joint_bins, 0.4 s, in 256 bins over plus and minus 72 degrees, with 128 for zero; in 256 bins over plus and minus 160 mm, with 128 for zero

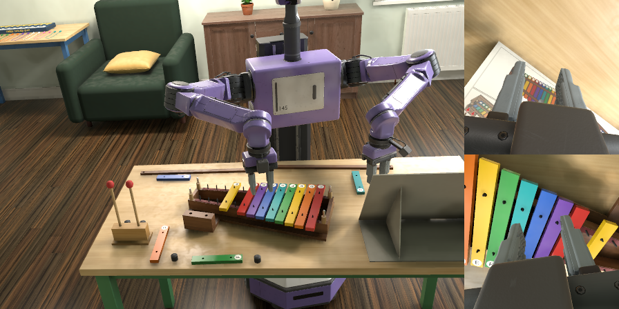R joints 112 48 70 94 -44 -103 72, 540 -235 157, 1 1 -100, 4 -100 -1, 43. L joints 112 32 65 91 -44 -93 -83, 539 136 127, 0 0 -100, -30 95 0, 38. Torso joints 656. Base. Camera 1686 -440 913, -87 10 -48, 15 99 -8

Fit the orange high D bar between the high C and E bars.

128 152 125 126 122 125 119 117 128 128 128 128 128 128 128 103 128 128 128 128
